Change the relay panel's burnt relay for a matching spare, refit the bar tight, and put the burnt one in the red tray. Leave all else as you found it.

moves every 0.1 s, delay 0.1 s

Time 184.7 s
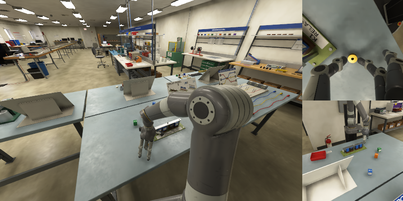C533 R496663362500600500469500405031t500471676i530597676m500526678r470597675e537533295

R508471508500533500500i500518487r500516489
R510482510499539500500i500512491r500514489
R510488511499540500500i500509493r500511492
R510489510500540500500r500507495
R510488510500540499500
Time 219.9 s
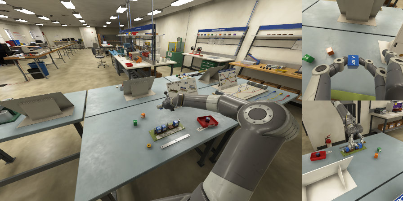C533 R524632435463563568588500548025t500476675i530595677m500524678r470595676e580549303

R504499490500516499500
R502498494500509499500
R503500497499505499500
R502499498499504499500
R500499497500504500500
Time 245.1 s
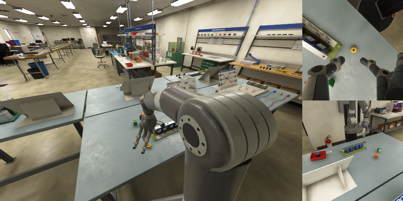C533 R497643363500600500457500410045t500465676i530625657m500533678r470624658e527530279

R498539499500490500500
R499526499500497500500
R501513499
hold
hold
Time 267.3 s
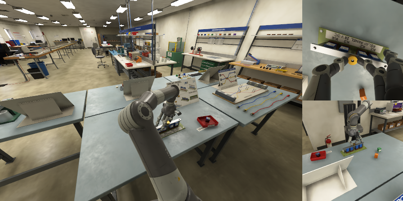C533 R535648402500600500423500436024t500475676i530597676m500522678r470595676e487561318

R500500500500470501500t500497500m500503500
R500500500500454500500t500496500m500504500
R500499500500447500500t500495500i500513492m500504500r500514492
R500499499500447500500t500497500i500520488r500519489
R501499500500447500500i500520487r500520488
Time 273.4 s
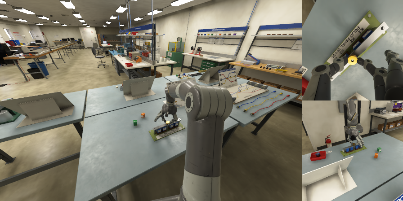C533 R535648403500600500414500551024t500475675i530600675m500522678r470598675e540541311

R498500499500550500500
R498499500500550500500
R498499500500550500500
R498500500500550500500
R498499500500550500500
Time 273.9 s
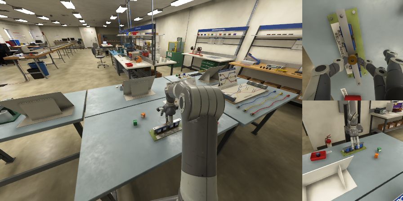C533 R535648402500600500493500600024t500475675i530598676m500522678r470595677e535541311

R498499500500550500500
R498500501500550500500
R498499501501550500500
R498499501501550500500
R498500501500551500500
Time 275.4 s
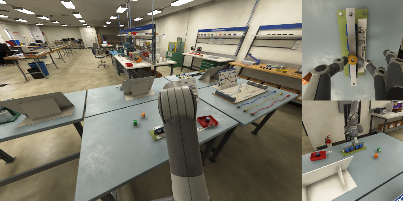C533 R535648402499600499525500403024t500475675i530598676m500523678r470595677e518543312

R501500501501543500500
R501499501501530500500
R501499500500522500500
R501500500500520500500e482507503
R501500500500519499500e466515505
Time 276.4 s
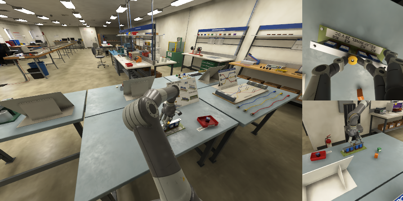C533 R535648402500600500423500436024t500475675i530598676m500522678r470595677e490558317

Rt500511497i500499500m500483494e497503501
Rt500507498m500489496r500499500
Rt500508498i500498500m500487496
Rt500506498m500491497
R500500500500499500500t500502499i500501500m500497499r500501500e498502501
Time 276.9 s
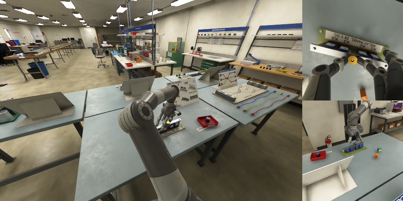C533 R535648402500600500421500439024t500475676i530596676m500523678r470594677e487560318

R500500500500498500500t500499500m500501500e497504501
R500500500500493500500t500498500m500502500
R500499500500485500500t500497500m500503500
R501499499500468500500t500496500m500503500
R501499499500453500500t500498500
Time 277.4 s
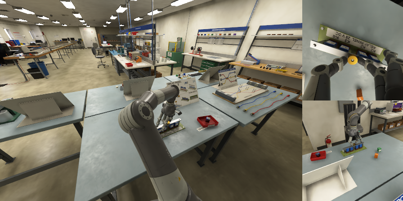C533 R535648403500600500429500430029t500473676i530597676m500525678r470595677e488560318

R500498500500448500500t500498500i500512493m500502500r500513493
R500499501500447500500i500517490r500521487
R500500500500447500500i500516490r500520487
R500500500500447500500i500515489m500501500r500515489
R500499500500447500500i500512491r500511491
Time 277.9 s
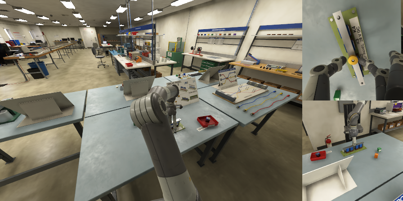C533 R535648402500600500518500402035t500470676i530612667m500528678r470612667e500550314

R500499500500447500500i500509493r500508494
R500500500500447501500i500505496r500505496
R500500500500447501500
R500499500500447500500
R500499499500446500500r500502498
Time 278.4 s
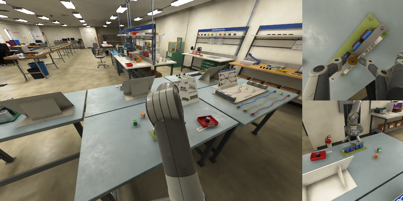C533 R535648403500600500593500464036t500470676i530624657m500529678r470623658e512545313

R500500499500447500500
R500500500500447500500
R500500500500447500500
R500500500500447500500
R500500500499448500500
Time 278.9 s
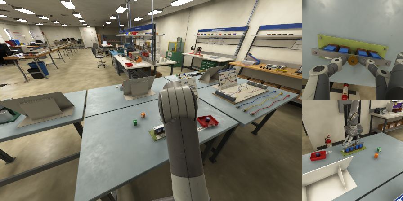C533 R535648402500600500579499562036t500470676i530625657m500529678r470622659e520542312

R500500500499449500500
R500500500500450501500
R500499500500450501500
R501499500500449500500
R500500500500449500500
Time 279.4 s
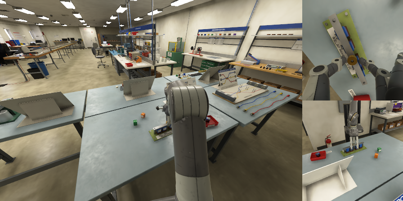C533 R535648403500600500491500600036t500470676i530625657m500529678r470622659e527541312

R500500499500450500500
R500500500500450500500
R500500500500449500500
R500500500500449500500
R501500500500450500500
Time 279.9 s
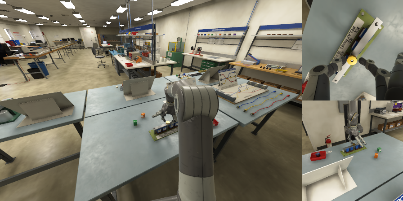C533 R535648402500600500412500548036t500470676i530625657m500529678r470622659e532541311

R500500500500450500500e505500501
R500500501500449500500
R500500500500449500500
R500500500500449500500
R500501500500450500500
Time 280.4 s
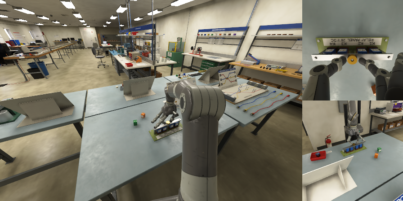C533 R535648402500600500411500454036t500470676i530625657m500529678r470622659e536541311

R500501500500456500500
R500501500500471500500
R500501500500484500500e510501501
R499501500500489500500e520502502
R501500500500490500500e528504502
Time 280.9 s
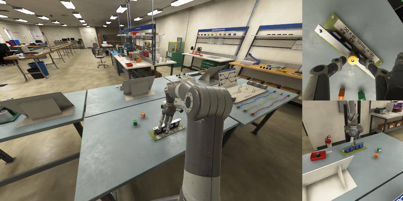C533 R535648402500600500460500408036t500470676i530625657m500529678r470622659e541541312

R501499500500493500500e522504501
hold
hold
hold
Rt500502500m500497500r500502498
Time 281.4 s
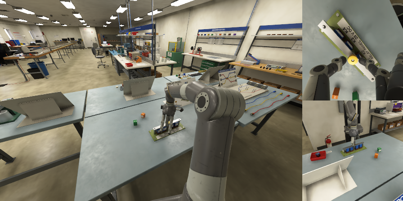C533 R535648402500600500470500405036t500470676i530625657m500529678r470622659e549542312

Rt500505500m500494500
R500500500500501500500
Rt500505500m500494500r500503497
R500500500500502500500t500505500m500499500
R500500500500504500500t500501500m500497499
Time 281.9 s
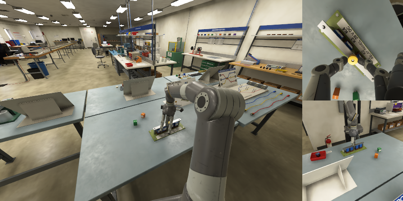C533 R535648402500600500469500405027t500474676i530625657m500524679r470621660e549542312

R500500500500510500500t500505498i500498501m500490496r500502498
R500500500500518500500t500509496i500495505m500482493r500498502
R500500500500532500500t500513495i500493506m500478491r500494505
R500499500500545500500i500492506m500480493r500492506
R500499500500550500500i500492506m500480493r500492506
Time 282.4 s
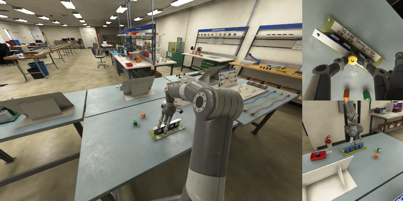C533 R535649402500600500442500419022t500476675i530620661m500522677r470618663e547542312

R500499500500550500500i500492506r500494504
R500499500500550500500i500492505r500494504
R500499500501550500500i500492505r500494504
R500499499501550500500i500492505r500494504
R499499499500550500500i500492505r500496502
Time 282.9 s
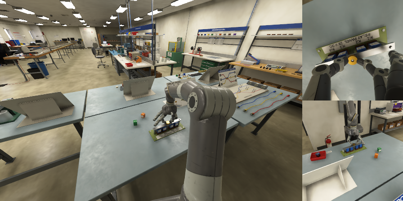C533 R535649402500600500400500501022t500476675i530607670m500521678r470608670e542541312

R499499500499550500500
R499499500500550500500
R499499499500551500500r500497502
R499499499500550500500r500495502
R499499500500550500500
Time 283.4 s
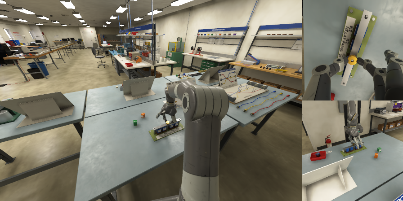C533 R535649402500600500445500583022t500475675i530600675m500521678r470603673e537541312

R498499500500550500500
R498499500500550500500r500496501
R498499500500550500500
R498499500500550500500
R498499500500551500500
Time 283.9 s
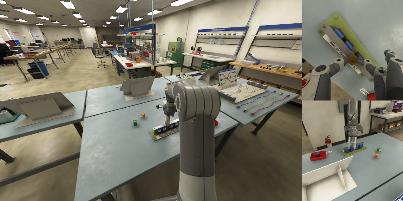C533 R535649402500600500537500593022t500475675i530599675m500521678r470595676e532541312

R498499501500550500500
R498499501500550500500
R498499501500550500500
R498499501501550500500
R499499501501550500500
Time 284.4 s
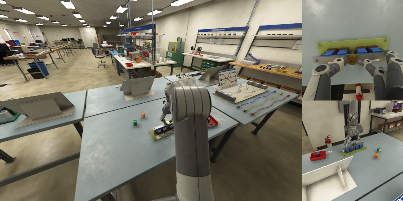C533 R535649402500600499598500522022t500476675i530599675m500521678r470595676e527541312

R499499501500551500500
R499499502500552500500
R499499501500553500500
R499499501500553500500
R499499501500553500500
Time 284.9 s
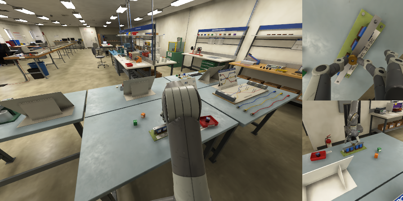C533 R535649402500600500572500430022t500476675i530599675m500522678r470595676e521542312

R500499501500553500500e490502501
R500499501500552500500
R500499501500551499500
R500499501500540499500
R500499501500527500500
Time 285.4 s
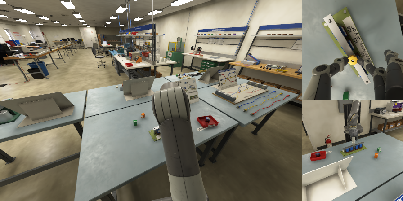C533 R535649402500600500479500402022t500476675i530599675m500522678r470595676e514544313

R500499500500520500500
R500499500500519500500e479508502
R500500500500519500500e463517505
R500500500500520499500e453525508
R500499500500523499500e449534511
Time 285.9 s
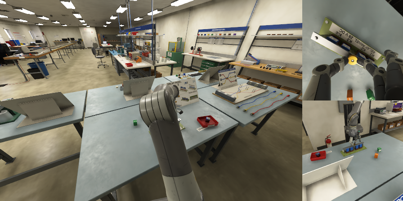C533 R535649402500600500439499420022t500476675i530599675m500521678r470595676e504548314

R500499500500519500500e458533510
R500499500501509500500
R500499500
R500499500500500500500
Rt500509497m500486495r500499501
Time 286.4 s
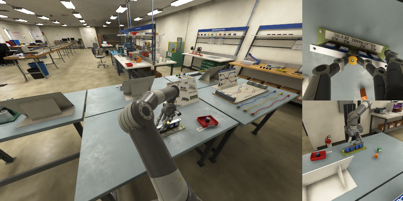C533 R535649402500600500421500439022t500476675i530599675m500521678r470595676e487560318

Rt500507498m500489496
Rt500504499m500494498
R500499500500499500500t500501500m500499500r500500499e495505501
R500499500500496500500t500499500m500501500e495505502
R500499500500492500500t500498500m500502500r500501499e500499500
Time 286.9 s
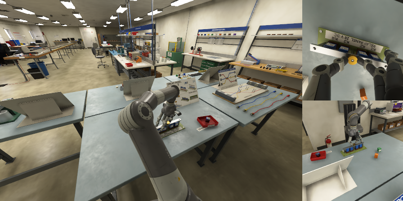C533 R535648402500600500422500438024t500475676i530599675m500523679r470593676e487561318

R500499500500481500500t500497499m500503499
R500499500500463500500t500495499i500506497m500505499r500508497
R500499500500450500500t500495500i500514491r500518491
R501499500500447500500t500497500i500518488m500503500r500522487
R500499500500447500500i500515489r500519487
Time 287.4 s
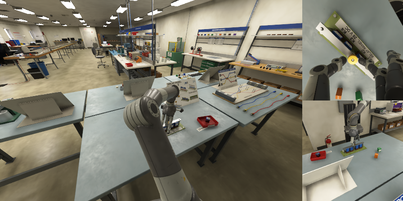C533 R535648402500600500473500404035t500470675i530608670m500528678r470606670e493555317

R500499500500447500500i500511491r500513491
R500499499500447500500i500507494r500508494
R500500500500447500500i500505495
R500500500500447500500i500503497r500502498
R500500500500447500500
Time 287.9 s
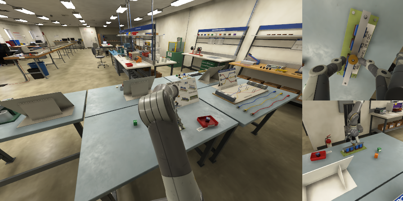C533 R535648403500600500569499427036t500469675i530623658m500528678r470624658e505547314

R500499500500447501500
R500499500500447501500
R501500500500447500500
R500500499500447500500
R500500499500447500500
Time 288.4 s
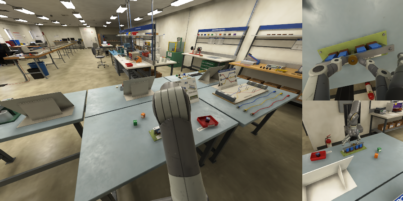C533 R535648402501600500598499522036t500469675i530624657m500528678r470625657e515544312

R500500500500447500500
R500500500500448501500
R500500500500449501500
R501499500500449500500
R500499500500449500500
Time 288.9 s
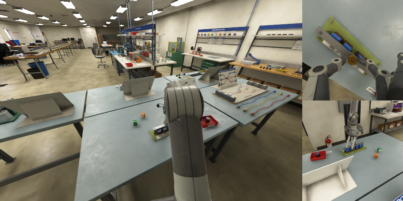C533 R535648402500600500534500594036t500469675i530624657m500528678r470625657e523542312

R500500500500450500500
R500500500500450500500
R500500500500449500500
R501500500500449500500
R501500500500450500500
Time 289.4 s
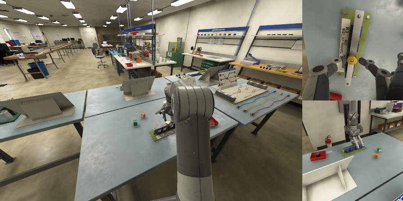C533 R535648402500600500440500580036t500469675i530624657m500528678r470625657e529541311

R500500500500450500500
R500500500500450500500
R500500500500449499500
R500500500500449500500
R500499500500450500500
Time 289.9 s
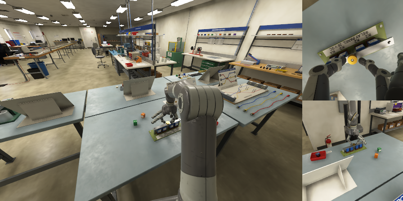C533 R535648402500600500400500495036t500469675i530624657m500528678r470625657e534541311

R501500500500450500500e505501500
R500500500500449500500
R499501500500449500500
R500501500500460500500
R500501500500477500500
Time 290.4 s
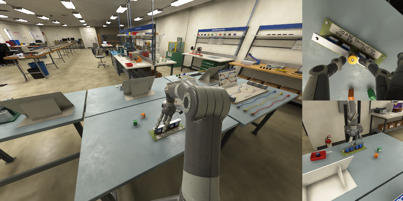C533 R535648402500600500447500415036t500469675i530624657m500528678r470625657e539541311

R500501500500486500500e513502502
R500501500499489500500e525504503
R502500500500491500500e529505502
R500499500500495500500
R499499500500498500500
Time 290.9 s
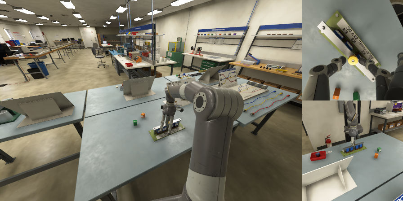C533 R535648402500600500469500405036t500469675i530624657m500528678r470625657e548542312

hold
R500500500
Rt500504500m500496500
R500500500500501500500
R500500500m500496500
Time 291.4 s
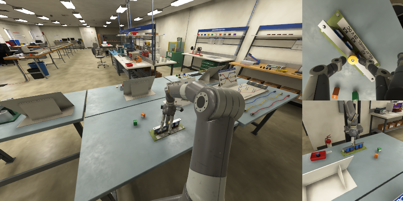C533 R535648402500600500470500405033t500470675i530624657m500527678r470625657e549542312

R500500500500501500500t500504500m500496500
R500500500500501500500t500504500m500496500
R500500500500502500500m500501500
R500500500500504500500t500504501
R500500500500511500500t500504499i500499501m500490497r500499501
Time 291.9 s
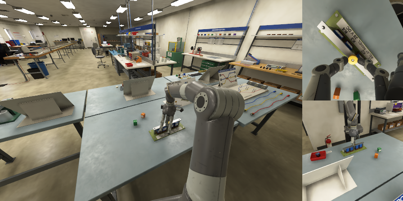C533 R535648402500600500467500406026t500475676i530624657m500525678r470625657e549542312

R500500500500520500500t500514495i500496504m500475491r500493506
R500500499500533500500t500523489i500493506m500462482
R500500500500545500500t500524489i500492506m500462481r500492506
R500500500500550500500t500525489i500492506m500462481r500492506
R500499500500550500500i500492506r500492506
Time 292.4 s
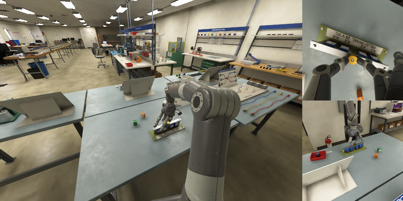C533 R535648403500600500420500440021t500477675i530617663m500522677r470617663e546542312

R500499499500550500500i500492505r500492505
R499499499500550500500i500492505r500492505
R499499499500550500500i500492505r500492505
R499499499500551500500i500492505r500492505
R499500499500550499500i500492505r500492505
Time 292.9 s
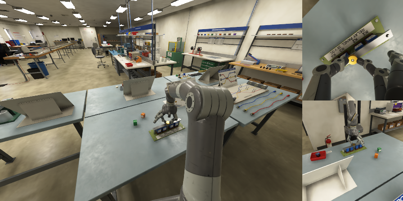C533 R535648402500600500405500532021t500477675i530605671m500521677r470605671e541541311

R498499500500550500500i500492504r500493503
R498499500500550500500
R498500500500550500500
R498499500500550500500i500498501r500498501
R498499500500550500500
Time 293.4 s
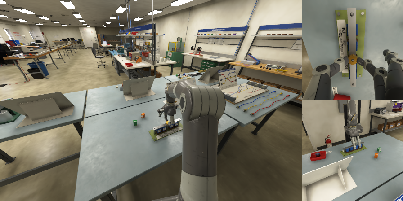C533 R535649402500600500473500596021t500477675i530596676m500521677r470596675e536541312

R498500501500550500500
R498499501501550500500
R498499501501550500500
R498499501500550500500
R498499502500550500500
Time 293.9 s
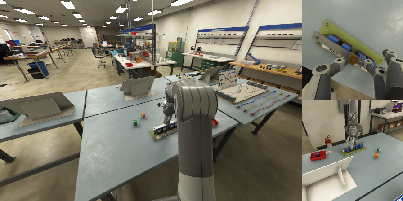C533 R535649402500600500564500577021t500477675i530595676m500521677r470595676e531541311

R498499502500548500500
R498499502500538500500
R499499502500528500500
R499499502501524500500
R499499502501524500500e499500500
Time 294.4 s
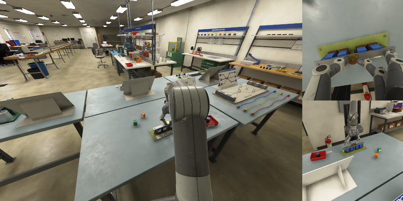C533 R535649402500600499599500513021t500477675i530595676m500522677r470595676e527541312

R499499502500524500500
R499499502500523500500
R499499502501523500500
R499499502501524500500
R500499502500524500500
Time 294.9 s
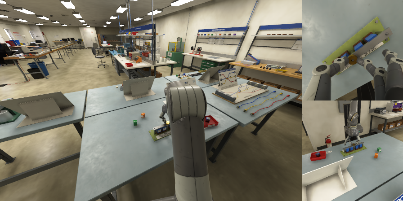C533 R535649402500600500595500468021t500477675i530595676m500522677r470595676e525541312

R500499502500524500500
R500499502500524500500
R500499502500524500500
R500499502501524500500
R500499501501524500500
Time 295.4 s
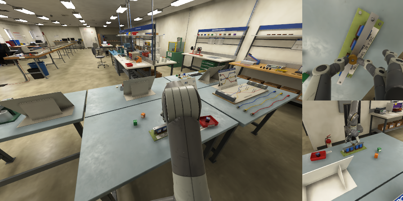C533 R535649402500600499570500429021t500477675i530595676m500522677r470595676e522542312

R500499501500524500500
R500500502500525500500
R500500501500525500500
R501500501500525500500
R503500502500525499500
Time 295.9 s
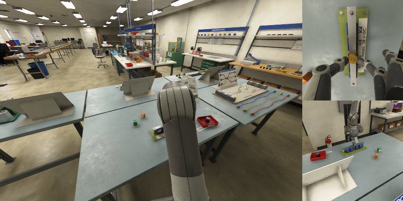C533 R534649402500600500531500405020t500477675i530595676m500521677r470595676e519543312

R504499502500525499500
R505499501501525499500
R506500501501522500500
R506500500500513500500
R509499500500505499500
